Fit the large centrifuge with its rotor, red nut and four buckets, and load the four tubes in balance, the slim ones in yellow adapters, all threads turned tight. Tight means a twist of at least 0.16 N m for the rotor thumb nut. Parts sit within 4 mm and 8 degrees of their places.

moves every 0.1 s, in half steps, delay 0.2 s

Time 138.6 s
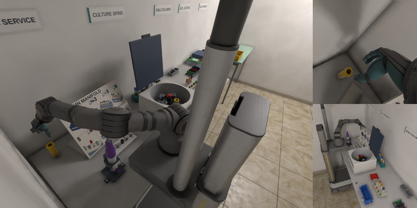C537 R375646371500600499409500541048t513509605i518570606m504569605e472588335

R499538502
hold
hold
hold
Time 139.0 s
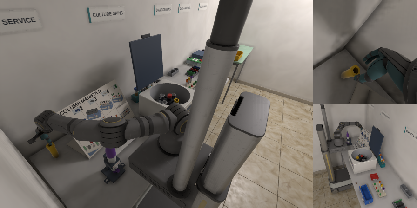C537 R373658371500600500416500554048t513509605i518570606m504569605e470597335

R502520501t500501500i500499500m500499500e499518497
R501538503t500503500i500500499
R501550503t500509499i500496499m500497499
R501540503t500501500i500500499m500499500
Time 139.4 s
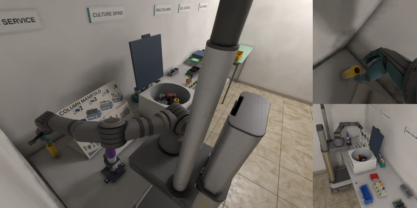C537 R373660371500600500416500554048t513509605i518570606m504569605e470598335

R502524501t500498500i500499500m500501500
Rt500496500i500501500
R502502501m500501500
hold
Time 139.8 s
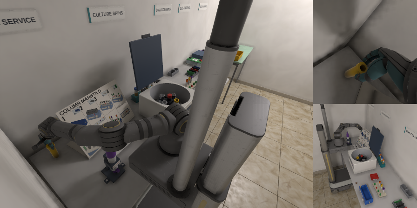C537 R373666371500600500416500553043t513512605i518568605m504568605e470602336

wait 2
Rt500503500i500497500m500497500
Rt500505500i500495500m500495500
Rt500505500
Rt500505500i500495500m500495500
Rt500504500i500496500m500495500
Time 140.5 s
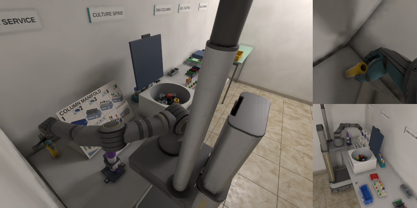C537 R373667371500600500416500554042t513512604i518567605m504567605e470602336

Rt500504500i500496500m500495500
Rt500504500i500496500m500495500
Rt500499500i500496500m500501500
Ri500498500
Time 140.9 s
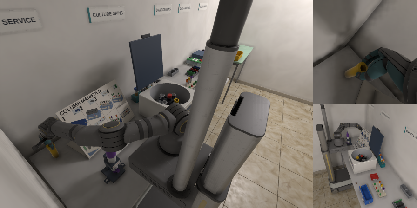C537 R373667371500600500416500554033t513516605i518562605m504562605e470602336

Rt500507499i500498500m500498499
Rt501514497i500495499m500495499
Rt501511498i500496499m500496499
Rt500508498
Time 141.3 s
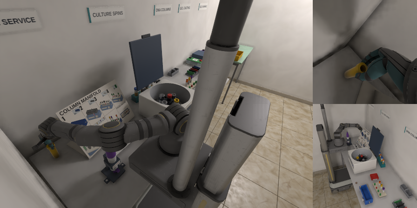C537 R373667371500600500416500554033t513515605i518559605m504562605e470602336

R501500503t500509499i500495499m500496499e496482509
Rt500510498i500494499m500495499e496466517
Re493456524
Rt501511498i499493499m500495499e494454530
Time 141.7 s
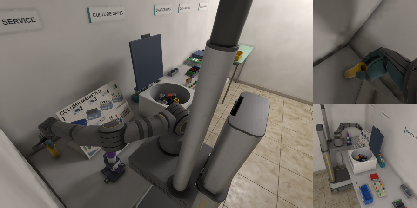C537 R373667371500600500416500554030t513518604i518560605m504561605e469602336

R501500503e495458533
Re494462534
Re496470531
Rt500512497i500493498e495472535
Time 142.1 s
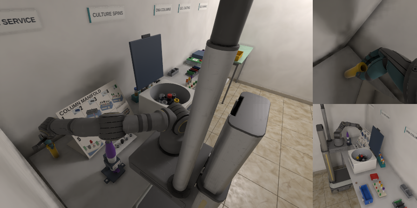C537 R373667371500600500416500554029t513518604i518559605m503560605e468594341

Re495476535
R501484503t500513497e499470533
R502464501m500495498e504466522
R502430501
